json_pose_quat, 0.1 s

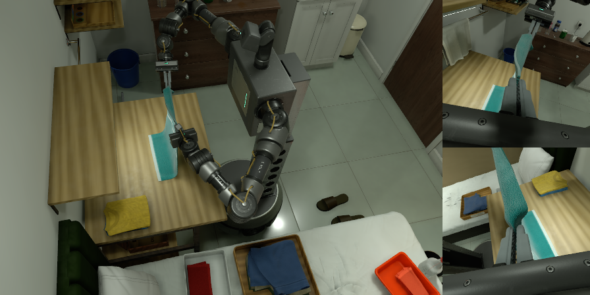R 427 -211 1152, 14 78 -61, 98 -18 0, 4. L 445 78 1187, 7 -93 -36, -100 -8 0, 3. Base. Camera 599 1028 2429, -20 -53 -82, -95 29 5
{"right": {"position": [0.427, -0.211, 1.152], "rotation": [0.284, -0.689, -0.574, -0.341], "gripper": 0.004}, "left": {"position": [0.445, 0.078, 1.187], "rotation": [0.382, 0.606, -0.562, 0.415], "gripper": 0.003}, "base": [0.000, 0.000, 0.000]}

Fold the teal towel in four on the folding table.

{"right": {"position": [0.423, -0.211, 1.149], "rotation": [0.285, -0.686, -0.577, -0.339], "gripper": 0.002}, "left": {"position": [0.439, 0.077, 1.182], "rotation": [0.384, 0.603, -0.564, 0.413], "gripper": 0.001}}
